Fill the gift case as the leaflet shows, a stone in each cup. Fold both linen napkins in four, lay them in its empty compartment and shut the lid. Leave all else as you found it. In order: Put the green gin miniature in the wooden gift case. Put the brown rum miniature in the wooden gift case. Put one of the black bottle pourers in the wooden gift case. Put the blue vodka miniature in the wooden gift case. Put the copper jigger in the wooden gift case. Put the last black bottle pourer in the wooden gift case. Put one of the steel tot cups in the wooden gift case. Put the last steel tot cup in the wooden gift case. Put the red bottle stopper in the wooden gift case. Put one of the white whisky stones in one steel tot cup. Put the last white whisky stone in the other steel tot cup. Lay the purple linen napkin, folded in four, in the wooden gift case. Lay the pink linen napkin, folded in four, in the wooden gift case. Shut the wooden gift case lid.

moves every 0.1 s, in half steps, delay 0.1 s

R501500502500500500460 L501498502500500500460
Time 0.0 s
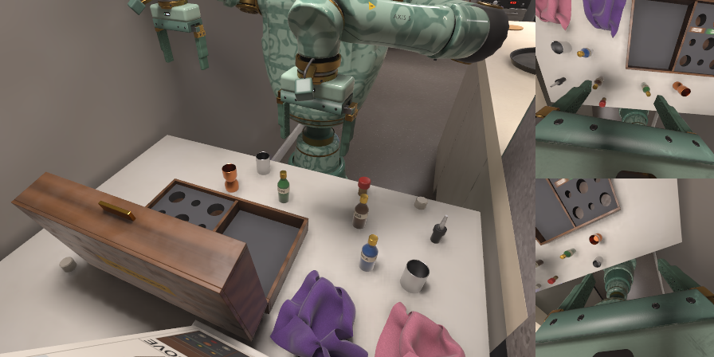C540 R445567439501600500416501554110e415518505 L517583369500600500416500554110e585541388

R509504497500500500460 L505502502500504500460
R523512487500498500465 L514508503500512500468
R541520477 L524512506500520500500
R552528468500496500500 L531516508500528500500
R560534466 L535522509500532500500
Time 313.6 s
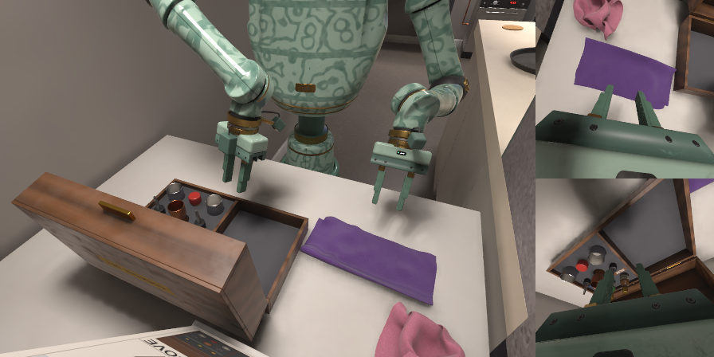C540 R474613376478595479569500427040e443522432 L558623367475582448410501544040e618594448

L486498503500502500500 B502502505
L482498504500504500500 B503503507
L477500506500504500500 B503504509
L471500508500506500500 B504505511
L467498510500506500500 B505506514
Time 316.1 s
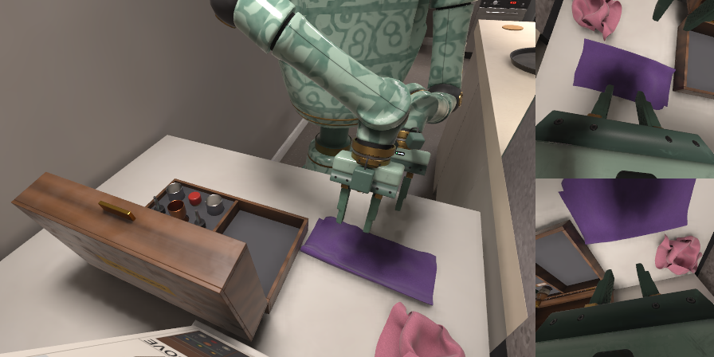C540 R534613345485595473588500453040e486522388 L557623367475582448411501545040e616600447

L477498506500504500500 B503503509
L482498504 B503503507
L491498503500502500500 B502502505
L496500501
hold
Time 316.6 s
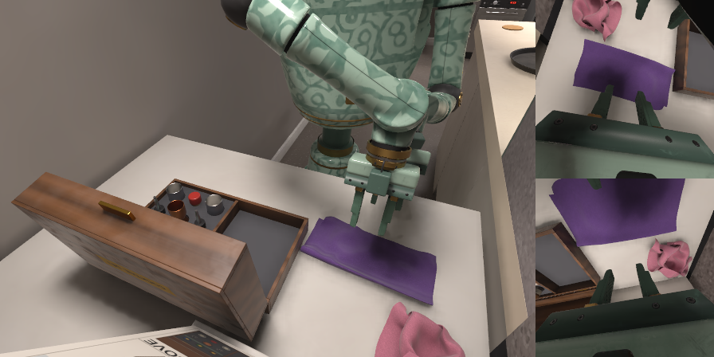C540 R539613343486595473590500456040e491522384 L557623367475582448410501544040e615600447

hold
L501500502
hold
hold
hold
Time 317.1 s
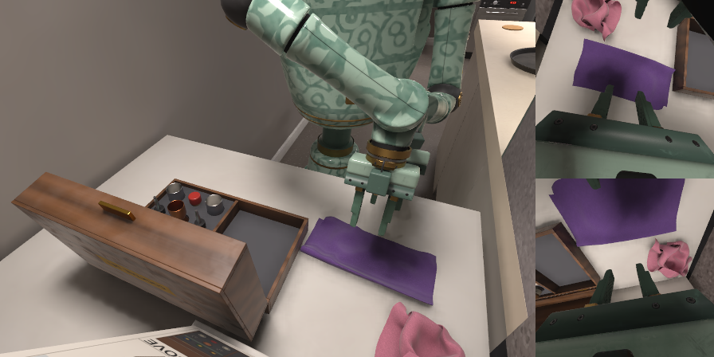C540 R539613343486595473590500456040e491522384 L557623367475582448410501545040e615600447

R500514500500500500505 L497510499502500499505
R503530497 L496522495
R505544496499502498500 L494532494503502497500
R505554496 L493540492505502496500
R505560496 L490544491505502496500
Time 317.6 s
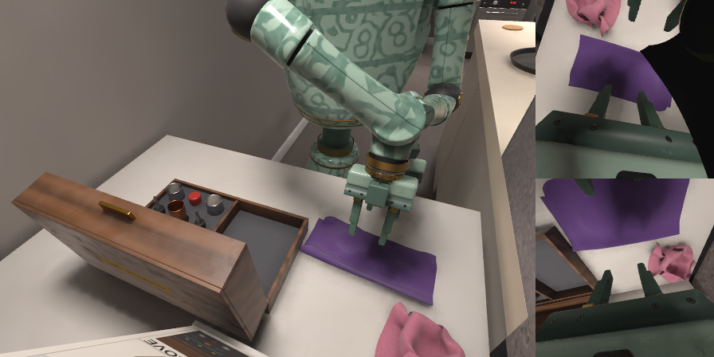C540 R539620342487595473589500455045e492526384 L556629366476583450411501545045e615600446

R507560495499502498500 L490544491505502496500
R506560494 L491542493
R504556494 L491540493504502499500
R503542497 L494530496503502497500
R504526499497502499500 L497518497
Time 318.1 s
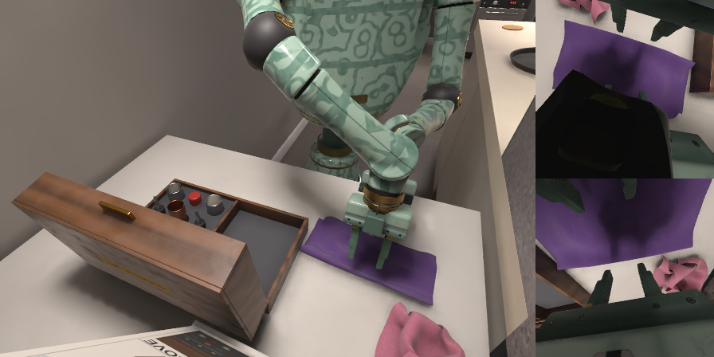C540 R540637341487595473589499454045e497540385 L554641363478586454412502547045e613599443

R502512499 L497508499502500499500
R500502500500500500500
hold
hold
L501500502
L501504502
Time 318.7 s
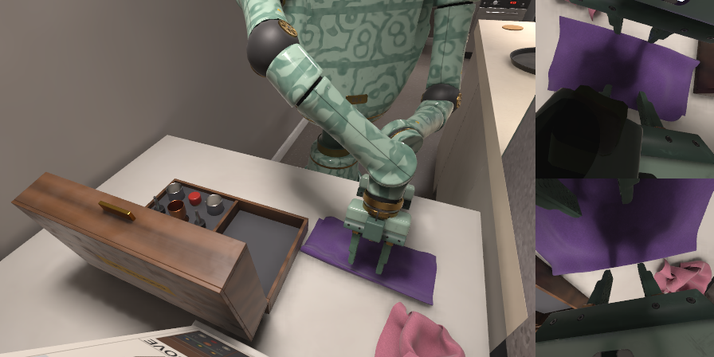C540 R541639340487595473588499453045e499543386 L553642363478587455412502547045e612599442

L501508502
L500510500
L500512500
L500510500
L501510502
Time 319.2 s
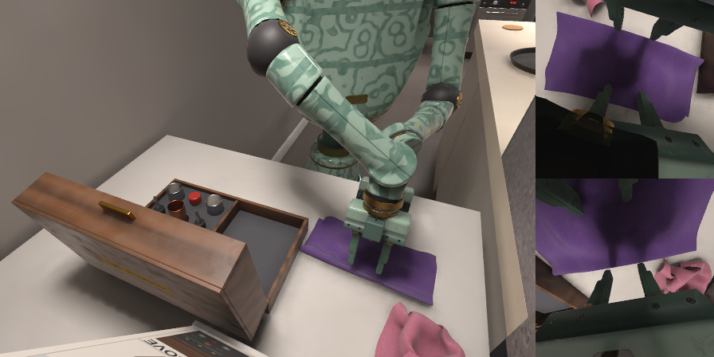C540 R541639340487595473588499453045e499543386 L553645363478587455412502547045e612599442

L501510502
L500512500
L500510500
L501500502
hold
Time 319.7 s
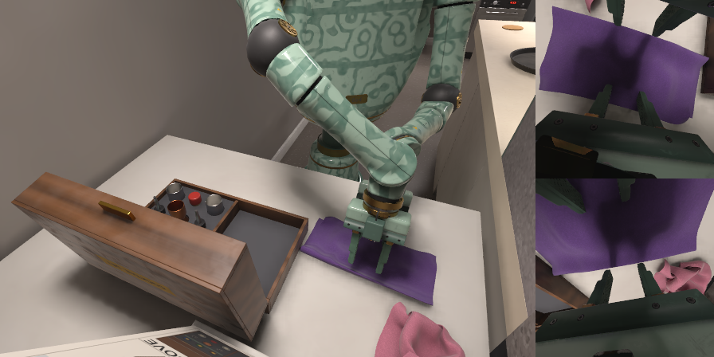C540 R541639341487595473588499453045e499543386 L553647363478586455412502547045e612599442

L500500500
hold
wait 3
L500502500501500502500
L500504500501500504500
L500504500
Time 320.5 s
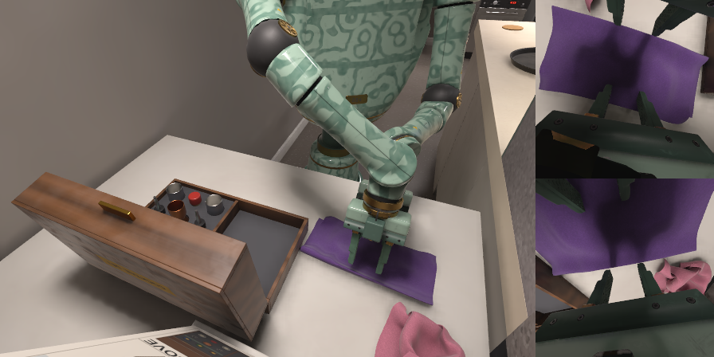C540 R541639341487595473588499453045e499543386 L553647363478587455412501547045e612599442

L500506500
hold
L501506502500500500493
hold
hold
hold
